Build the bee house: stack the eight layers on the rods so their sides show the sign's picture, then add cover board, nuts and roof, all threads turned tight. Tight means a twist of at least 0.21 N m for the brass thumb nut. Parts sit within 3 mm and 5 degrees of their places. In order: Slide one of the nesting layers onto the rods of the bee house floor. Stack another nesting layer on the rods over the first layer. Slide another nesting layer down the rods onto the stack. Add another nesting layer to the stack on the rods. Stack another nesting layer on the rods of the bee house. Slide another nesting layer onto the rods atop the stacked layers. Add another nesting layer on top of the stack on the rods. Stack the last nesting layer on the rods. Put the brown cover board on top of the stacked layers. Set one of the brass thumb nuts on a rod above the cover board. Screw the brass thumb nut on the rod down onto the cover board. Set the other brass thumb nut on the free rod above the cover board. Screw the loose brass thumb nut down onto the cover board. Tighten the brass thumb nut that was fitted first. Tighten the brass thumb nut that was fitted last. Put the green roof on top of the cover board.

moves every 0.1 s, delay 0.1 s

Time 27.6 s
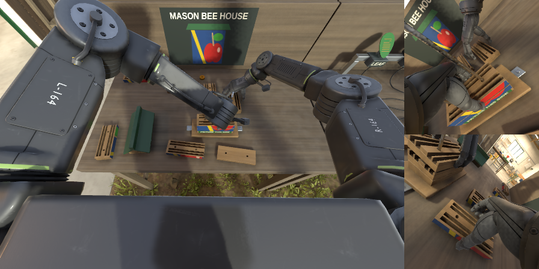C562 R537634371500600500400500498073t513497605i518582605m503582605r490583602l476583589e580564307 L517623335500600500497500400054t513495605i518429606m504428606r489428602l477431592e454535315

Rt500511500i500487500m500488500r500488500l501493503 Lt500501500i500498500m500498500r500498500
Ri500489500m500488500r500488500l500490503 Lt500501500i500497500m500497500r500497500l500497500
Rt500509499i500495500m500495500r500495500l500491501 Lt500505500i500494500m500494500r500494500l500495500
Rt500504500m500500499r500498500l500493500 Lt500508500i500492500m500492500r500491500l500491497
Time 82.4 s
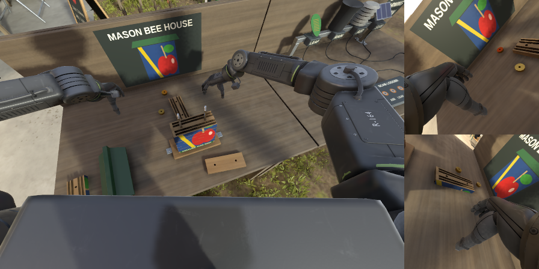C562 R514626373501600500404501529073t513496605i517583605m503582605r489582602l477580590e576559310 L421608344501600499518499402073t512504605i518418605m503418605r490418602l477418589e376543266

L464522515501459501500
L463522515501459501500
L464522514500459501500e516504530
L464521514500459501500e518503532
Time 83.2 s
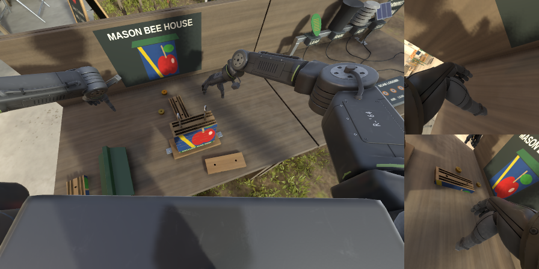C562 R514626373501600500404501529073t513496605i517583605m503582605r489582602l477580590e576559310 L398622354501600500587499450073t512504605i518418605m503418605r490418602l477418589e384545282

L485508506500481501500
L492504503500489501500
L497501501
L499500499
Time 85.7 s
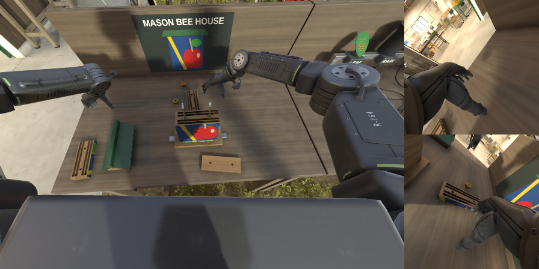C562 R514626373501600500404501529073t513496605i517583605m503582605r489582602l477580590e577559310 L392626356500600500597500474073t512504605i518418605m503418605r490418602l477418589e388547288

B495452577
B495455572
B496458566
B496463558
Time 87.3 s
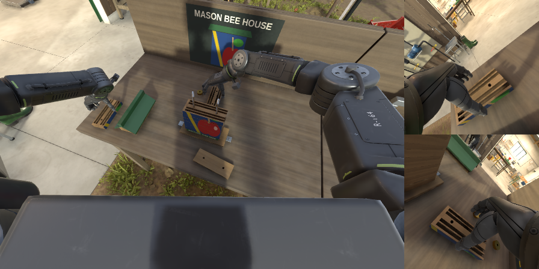C562 R514626373501600500404501529073t513496605i517583605m503582605r489582602l477580590e576559310 L392630356500600500597500474073t512504605i518418605m503418605r490418602l477418589e389549289

L501514499t500492500i500509500m500508500r500508500l500507503
Lt500489500i500512500m500512500r500511500l500511503
Lt500489500i500512500m500512500r500511500l500511502
Lt500494500i500505500m500505500r500504500l500504500
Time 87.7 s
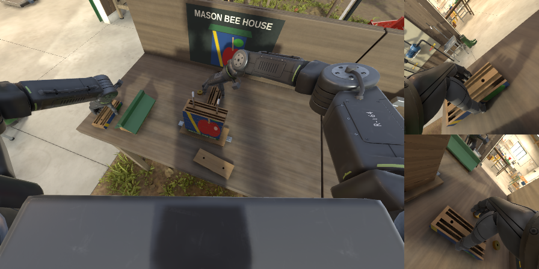C562 R514626373501600500404501529073t513496605i517583605m503582605r489582602l477580590e577559310 L392636356500600500597500474059t513497605i518426605m503425605r490425602l477424591e390552290

Li500502500m501500500r500505500l500503500
Lt501482499i500507500m500502499r500501500
Lt501471496i499513499m500506499r500502500
L501498499t501468495i499516499m500508499r500503499
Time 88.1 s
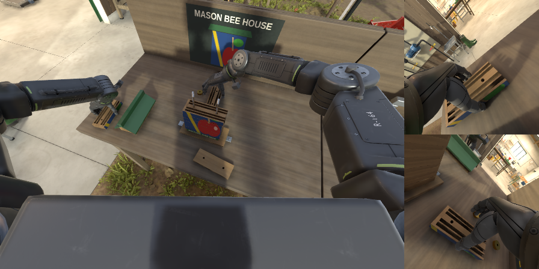C562 R514626373501600500404501529073t513496605i517583605m503582605r489582602l477580590e577559310 L392637356500600500597500474055t513496605i518429605m503428606r489429603l477430592e390552290

L501493499t501468494i500518498m500509499
L501486499
L505472497500502500500t500469494r501504500
L510459494500505500500e490480490
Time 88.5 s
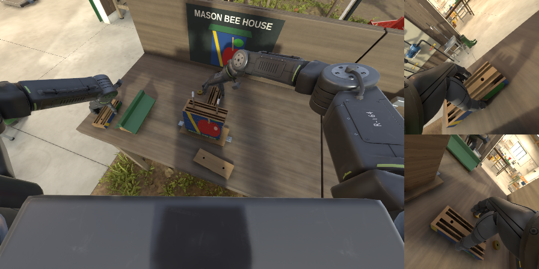C562 R514626373501600500404501529073t513496605i517583605m503582605r489582602l477580590e577559310 L392636356500600500597500474052t514494605i518429606m503429605r489429602l477430592e390552290

L522449489500512500500e487476484
L533444484500518500500e485475480
L544443480500523500500e487475481
L551445477500527500500e489472481
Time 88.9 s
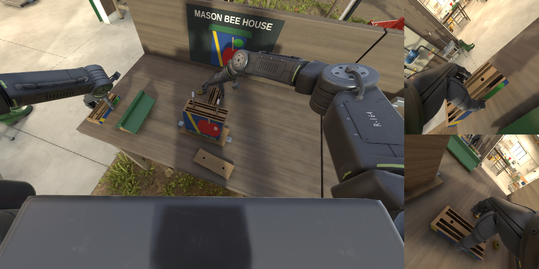C562 R514626373501600500404501529073t513496605i517583605m503582605r489582602l477580590e577559310 L397622354500600500594500465052t514494605i518429606m503429605r490429602l477430592e386545285

L555448475500529500500e494470486
L558451474500530500500e498467489
L559453474499528500500t499469493m501509498e502467494
L561454475499527500500e508465500
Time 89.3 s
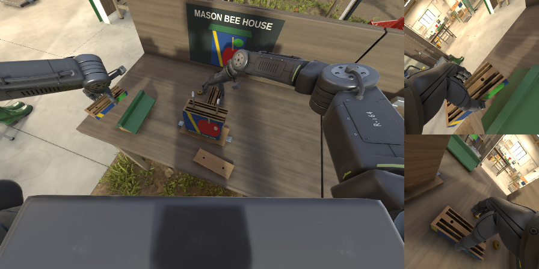C562 R514626373501600500404501529073t513496605i517583605m503582605r489582602l477580590e577559310 L413606347500600501580501440052t514494605i518429606m503429605r490429602l477430592e383536280

L563456476499524500500e513465506
L565458477499521500500e520461512
L567462479499517500500e530455518
L569465481499516500500e542445520
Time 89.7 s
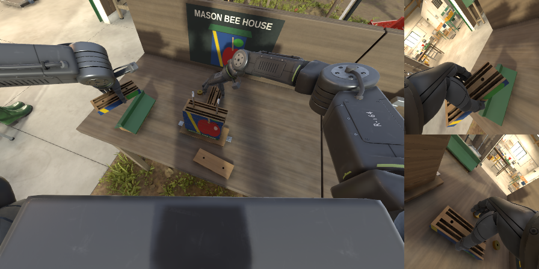C562 R514626373501600500404501529073t513496605i517583605m503582605r489582602l477580590e576559310 L432592341500600501561501421052t513494604i518429606m504429605r490429602l477430592e386526280

L571469483499517500500e549443519
L573472485499521500500e554444516
L575476487499525500500e552455515
L576479488499530500500e547468515
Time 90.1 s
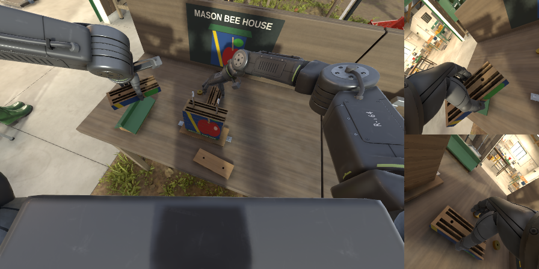C562 R514626373501600500404501529073t513496605i517583605m503582605r489582602l477580590e576559310 L453582335500600500546501411052t513494604i518429606m504429605r490429602l477430592e399509286

L577483490500534499500
L578485491500537499500
L579488492500539499500
L578491492499540499500
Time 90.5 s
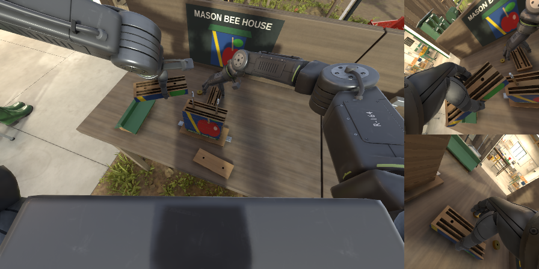C562 R514626373501600500404501529073t513496605i517583605m503582605r489582602l477580590e576559310 L476576333499600500514500401052t513494604i518429606m504429605r490429602l477430592e412501291

L573496492499538499500t499469494l501502500
L564502493500533499500
L545508495500524499500
L527512496
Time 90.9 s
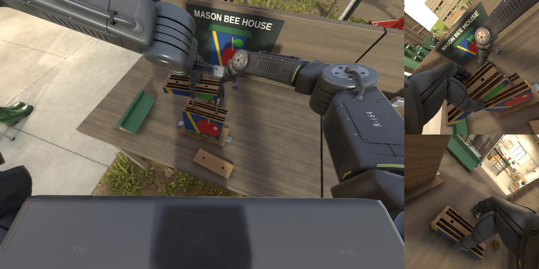C562 R514626373501600500404501529073t513496605i517583605m503582605r489582602l477580590e576559310 L498575331499600500475500403052t513494604i518429606m504429605r490429602l477430592e423502297

L513511497
L505507498500503499500
hold
hold
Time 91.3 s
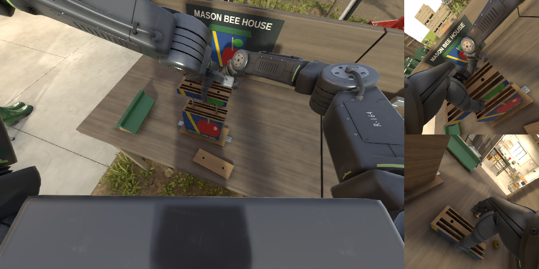C562 R514626373501600500404501529073t513496605i517583605m503582605r489582602l477580590e576559310 L505578330499600500463500407052t513494604i518429606m504429605r490429602l478430592e427504300

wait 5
L499500499
hold
hold
L500499499
hold
hold
L501502499
L501504499e504501502
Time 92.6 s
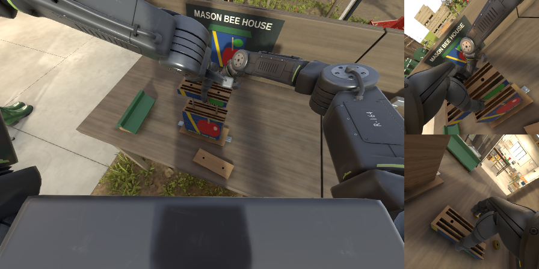C562 R514626373501600500404501529073t513496605i517583605m503582605r489582602l477580590e576559310 L505578330500600500462500407052t513494604i518429606m504429605r490429602l478430592e426505300

L501507499e505502503
L501507499
L500507499
L500506499
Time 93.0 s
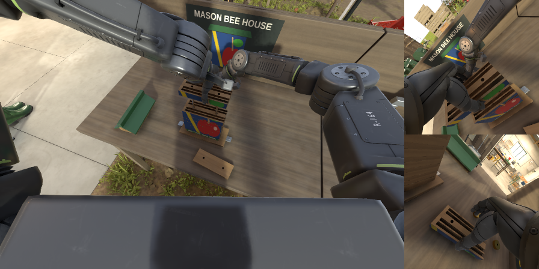C562 R514626373501600500404501529073t513496605i517583605m503582605r489582602l477580590e576559310 L505580330500600500462500407052t513494604i518429606m504429605r490429602l478430592e427505301

L500504499500499500500
hold
hold
hold
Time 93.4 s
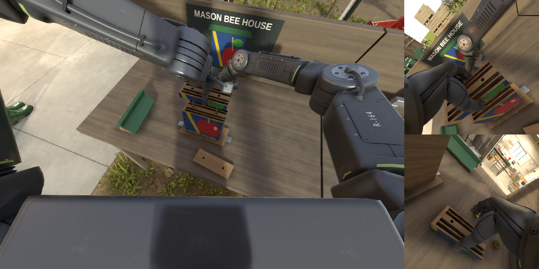C562 R514626373501600500404501529073t513496605i517583605m503582605r489582602l477580590e576559310 L505582330500600500463500407052t513494604i518429606m504429605r490429602l478430592e428506302

hold
L499504499
R500500499 L499511499
R500504499 L500524499
R501509499 L500534499t501468494m499509499
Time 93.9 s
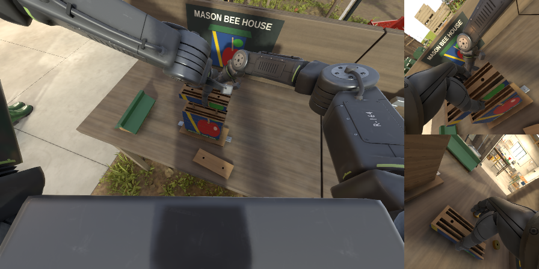C562 R514626373501600500404501529073t513496605i517583605m503582605r489582602l477580590e576559310 L505583330500600500463500407052t513494604i518429606m504429605r490429602l478430592e428507302

R502518499 L500538499e508523514
R502525499 L499535498e507521512
R501526499 L500527498e506518510
R500522499t500502500i500497500m500498500r500497500l500496502 L500520498t500476497i500513499m500507499r500503500l500502500e504514508
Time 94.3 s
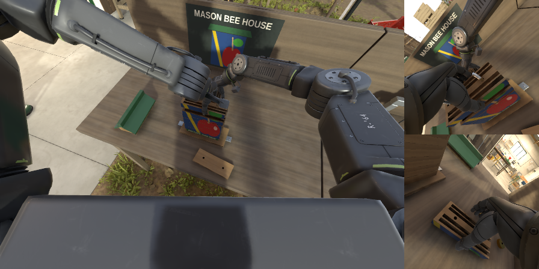C562 R514630373501600500404501529073t513496605i517583605m503582605r489582602l477580590e575562310 L505594330500600500463500407052t513494604i518429606m503429605r490429602l478430592e430513306

R500513499t500507500i500492500m500492500r500492500l500491502 L500512499t500492500i500504500m500502500r500501500l500501500e503509505
Rt499511500i500488500m500488500r500488500l500489502 Lt500501500i500499500m500499500r500499500l500499500e501506503
Rt499510500i500488500m500488500r500488500l500495500 Lt500501500m500498500r500498500
Rt500510500i500495500m500495500r500495500l500501500 Lt500501500i500498500m500498500r500497500l501500500
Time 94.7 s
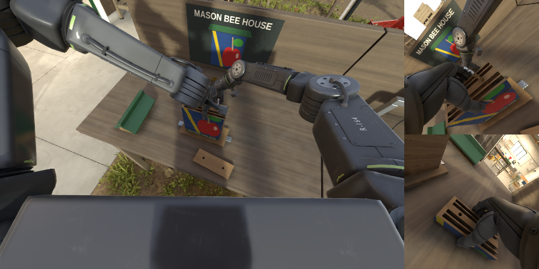C562 R514636373500600500404501529060t513502605i517575605m503575605r490575602l477572592e573565309 L505599330500600500463500407055t513496604i518429606m503429606r490429602l477430591e431516308

Rt500503500i500499500m500499500r500496500l499500500 Lt500501500i500497500m500497500r500497500l500497500
Rt500516499i500494499m500497499r500499500l500499500 Lt500506500i500494500m500495500r500494500l500493499
Rt501527497i500487499m500494499r500497500 Lt500509500i500489500m500490500r500490500l499489497
Rt501531495i500485498m500492498r500496500l500498500 Lt500506500i500493500m501493500r500493500
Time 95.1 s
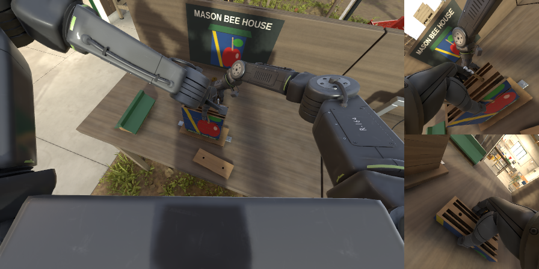C562 R514636373500600500404501529054t513504605i517571605m503571605r489570602l477571592e573566310 L505599330500600500463500407061t513498604i518425606m503425606r490425602l478426591e431516308

Rt501532494i500483498m500490498
Ri500482498l500498500 Lt500499500
Rt500531494l500498500
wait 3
Rl500497500
L500498499
L500494499
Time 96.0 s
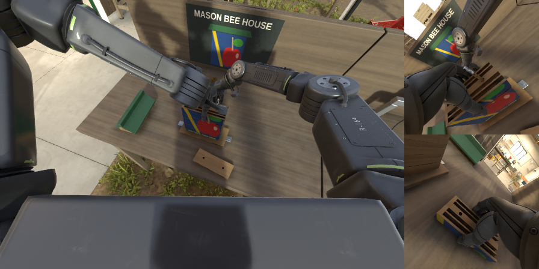C562 R514636373501600500404501529052t514506605i518571605m503571605r489570602l477569591e573566309 L505599330500600500463500407073t513504604i518418606m504418606r490418602l477418588e431516308

L500487499
R500493499 L499475498e495483491
R500486499500501501500t498531494r501496499l501497501 L499462498e493476486
R500471499500508500500 L499447499e489467479
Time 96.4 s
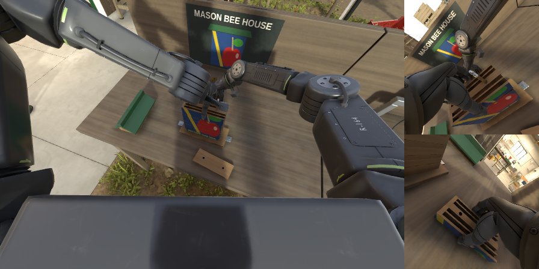C562 R514636373501600500404501529052t514506605i518571605m503570605r489570602l477569591e573565309 L505595330500600500463500407073t513504604i518418606m504418606r490418602l477418588e431514307

R500456499501516500500 L495438500e484466475
R500441498501525500500l500499500 L482437504e471471471
R499430498500531500500 L467441507e458480468
R498425495500536501500 L454446511e450489467
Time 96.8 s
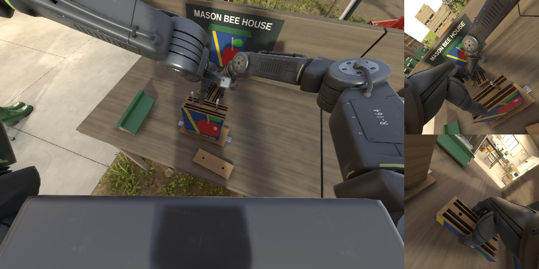C562 R514623373501600500411501545052t513505605i518570605m503570605r490570602l477569592e578556310 L502577331500600500463500407073t513504604i518418606m504418606r490418602l477418588e426504300

R497424492500539501500e502417492 L447449513e448496466
R495428486500540501500e500428488 L445450514e450501467
R494434480500541501500e499441486 L446450514e454505468
R491441473500542501500 L447450514e459507470
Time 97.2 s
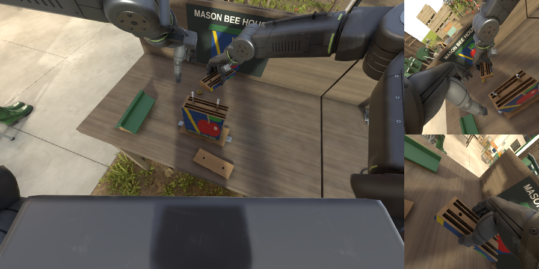C562 R514600371501600500435500576052t512505605i518570605m503570605r490570602l477570592e581531308 L487561336500600500463500407073t513504604i518418606m504418606r490418602l477418588e410501289

R489447467500542501500 L448451514e465508472
R485455459500542500500 L451455513e472508476
R482462451500542500500 L456461511e478507481
R479470443500541500500 L466470508
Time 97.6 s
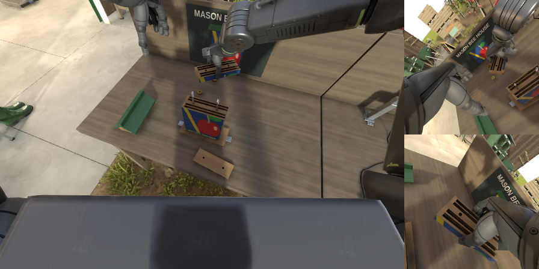C562 R511586362500600500468500595052t512505605i518570605m503570605r490570602l477570592e579515303 L473548340501600500463500407073t513504604i518418606m504418606r490418602l477418588e398504280

R478477437500541500500e459463490 L477479505
R479485436500537499500e454467490 L488487502
R481491441500533499500e454473491
R485497454500524499500e462482493
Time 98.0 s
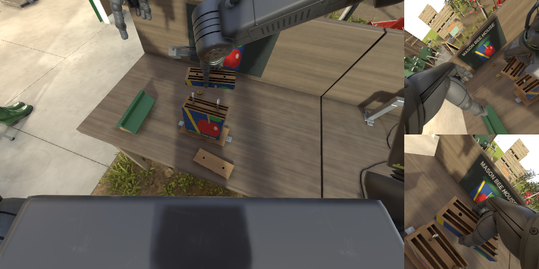C562 R503578343499600500515500599052t512505605i518570605m503570605r490570602l477570592e569503300 L464540343500600500463500407073t513504604i518418606m504418606r490418602l477418588e395505277

R490502469500516499500e471488495 L500499499
R495504483e482494497
R499503491499504500500
R500501496
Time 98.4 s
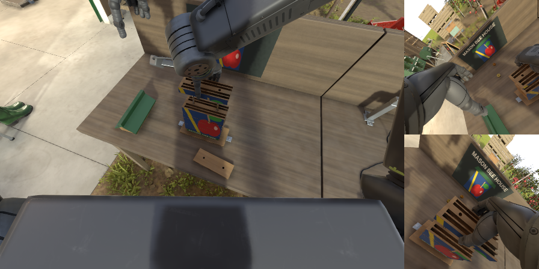C561 R500578333500600501532499595052t512505605i518570605m503570605r490570602l477570592e559498298 L464539343500600500463500407073t513504604i518418606m504418606r490418602l477418588e395505277

hold
Rt501532494i499484498m501491499r500496500
hold
L501499499500501500500
hold
R501501498
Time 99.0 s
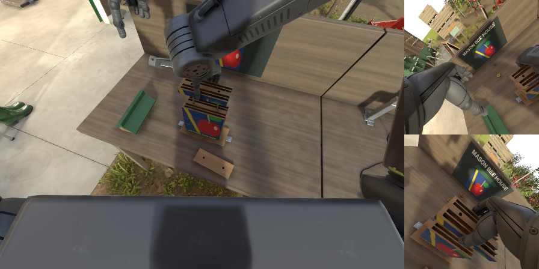C562 R500578333500600500533500594052t513506605i517570605m504571605r490570602l477570592e558498297 L463539343500600500463500407073t513504604i518418606m504418606r490418602l477418588e394505277

R502504498
R502507497
R502508498
R502508498
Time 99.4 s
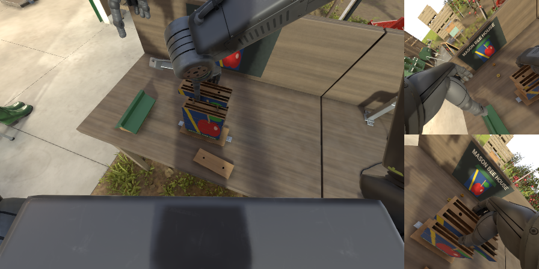C562 R500579333500600500533500594052t513506605i517570605m504571605r489570602l477570592e558498298 L464539343500600500462500407073t513504604i518418606m504418606r490418602l477418588e394505277

R501507499
R501505499
hold
hold
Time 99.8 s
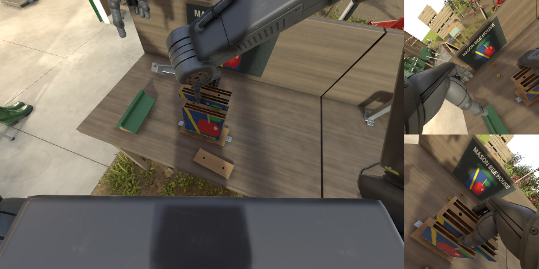C562 R500582333500600500533500594052t513506605i517570605m504571605r489570602l477570592e557499299 L463539343500600500462500407073t513504604i518418606m504418606r490418602l477418588e394505277

hold
hold
R501503498
R501508498
R502517498
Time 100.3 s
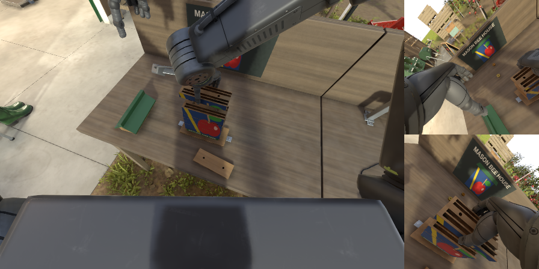C562 R500582332500600500533500594052t513506605i517570605m504571605r489570602l477570592e557499299 L463539343500600500462500407073t513504604i518418606m504418606r490418602l477418588e394505277

R502524499
R501526499e491512509
R501523499
R501518498
